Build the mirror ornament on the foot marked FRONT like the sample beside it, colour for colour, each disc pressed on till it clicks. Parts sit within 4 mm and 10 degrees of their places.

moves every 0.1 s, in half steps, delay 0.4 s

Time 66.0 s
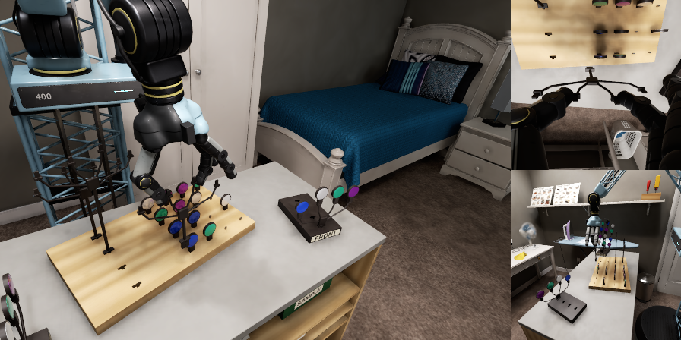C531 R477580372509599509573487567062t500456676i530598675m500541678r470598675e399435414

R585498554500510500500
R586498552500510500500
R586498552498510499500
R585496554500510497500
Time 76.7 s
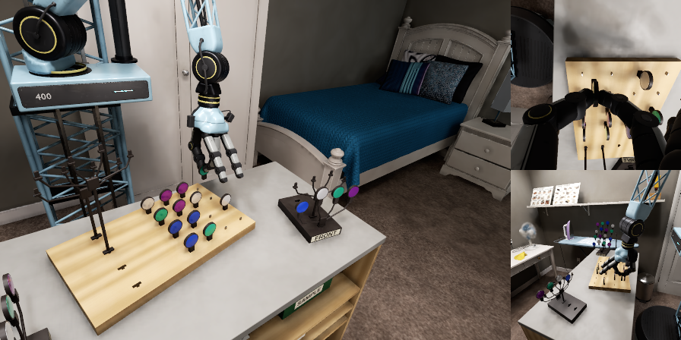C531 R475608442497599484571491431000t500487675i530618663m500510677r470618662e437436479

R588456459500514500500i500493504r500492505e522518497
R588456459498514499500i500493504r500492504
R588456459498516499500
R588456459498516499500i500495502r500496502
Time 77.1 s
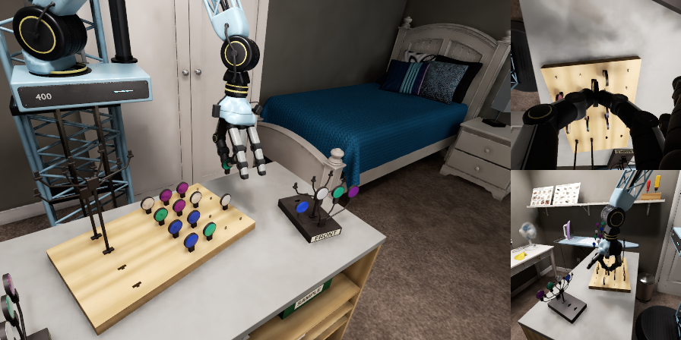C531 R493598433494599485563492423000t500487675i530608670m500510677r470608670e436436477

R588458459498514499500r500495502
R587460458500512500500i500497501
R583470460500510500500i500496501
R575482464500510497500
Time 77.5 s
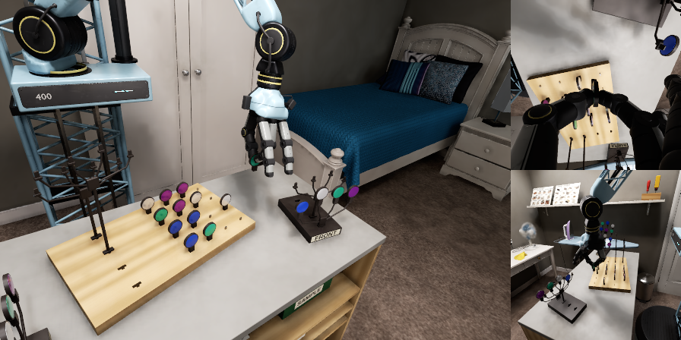C531 R512588424493599486554492416000t500487675i530600674m500510677r470599674e442440475

R558504473500508497500
R539520484498504499500
R519526492498502499500
R505520496
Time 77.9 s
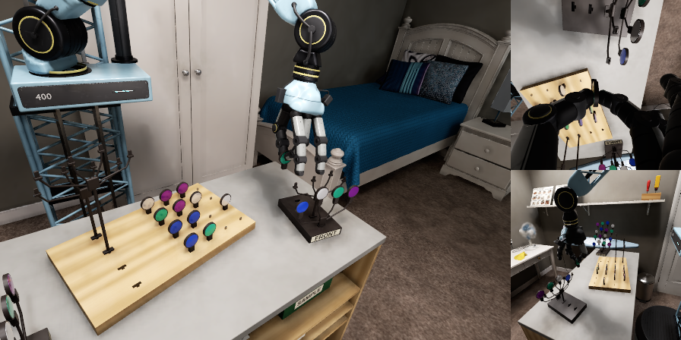C531 R532580415491599486546492411000t500487675i530594676m500510677r470595676e452450470

hold
R498502499
hold
hold
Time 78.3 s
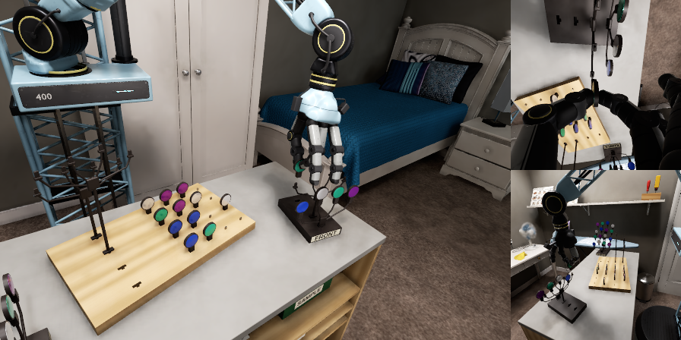C531 R538584413491599486543491410000t500487675i530594676m500510677r470595676e456456469

R497504500
R494508501
R494510501
R497510500
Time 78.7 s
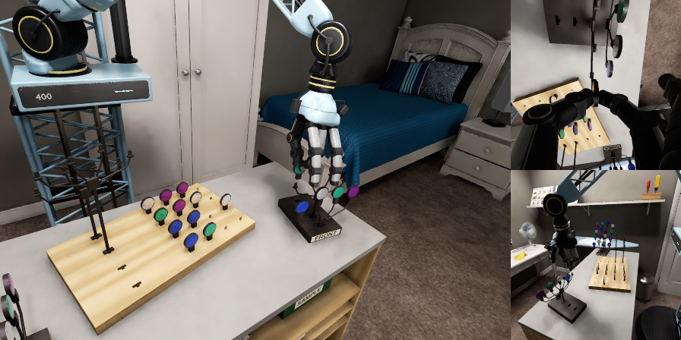C531 R538585413491599486543491410000t500487675i530594676m500510677r470595676e457456468

R500510500
R500510500
R500510500
R498512499
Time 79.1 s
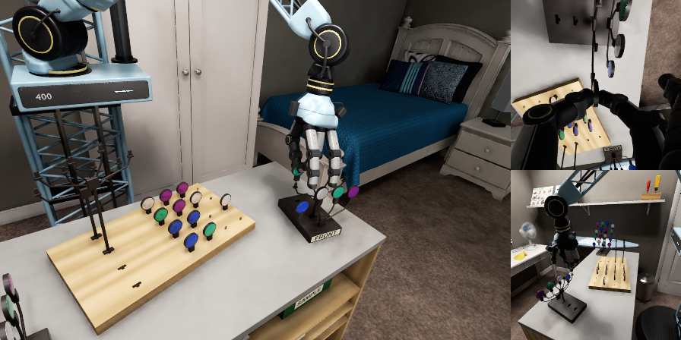C531 R537587413491599486543491410000t500487675i530594676m500510677r470595676e457456468

hold
hold
hold
R497506500
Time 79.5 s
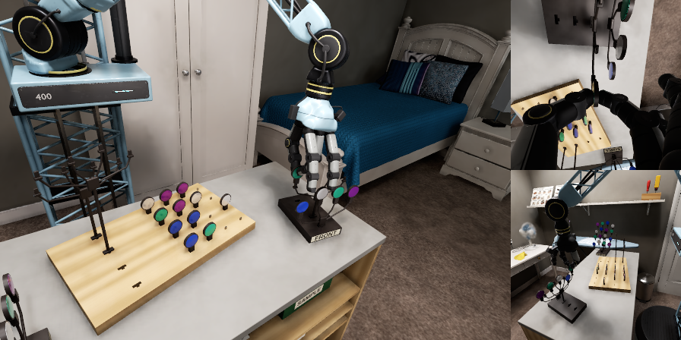C531 R537589413491599486543491410000t500487675i530594676m500510677r470595676e457457468

R496514499
R495518496
R497516498
R497516500
R500518503
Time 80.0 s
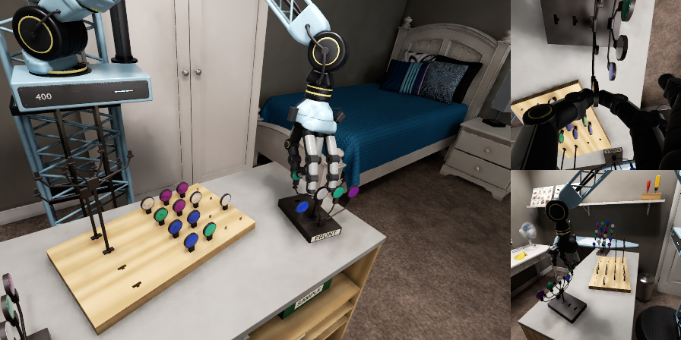C531 R537590413492599486543491410000t500487675i530594676m500510677r470595676e458458468

hold
hold
R503508502
R503498502
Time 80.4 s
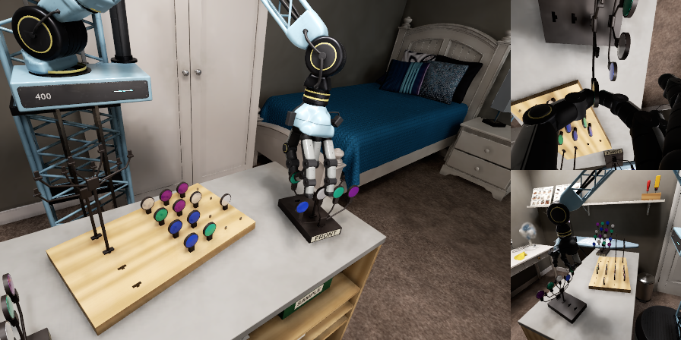C531 R536592412492599486543491410000t500488674i530594676m500510677r470595676e458459468

R502494501
R499492502
hold
hold
hold
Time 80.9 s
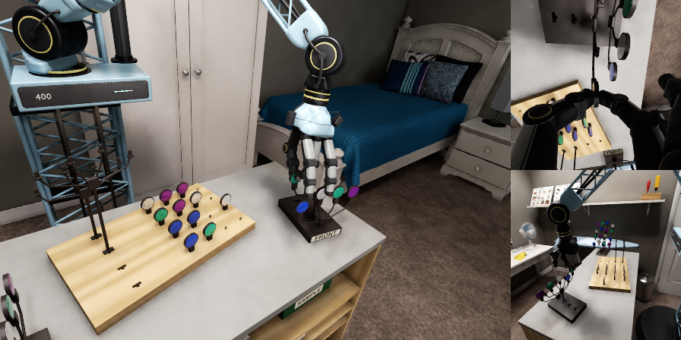C531 R536592412492599486543491410000t500488674i530594676m500510677r470595676e458459468

R500502500t500520490m500469483
R500504500t500507497m500489495
Rt500499500m500499500
R500498500m500501500
R500490500
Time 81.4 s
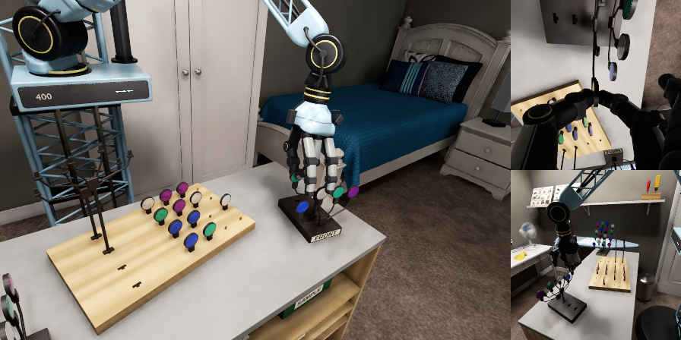C531 R536591412492599486543491410000t500488674i530594676m500510677r470595676e458458468

R500478500t500500499m500500499
R497458500t500497500i500504498m500503500r500504498
R492444501t500492500i500512494m500508500r500512494
R475452506500496500500t500490501i500516492m500509500r500520489
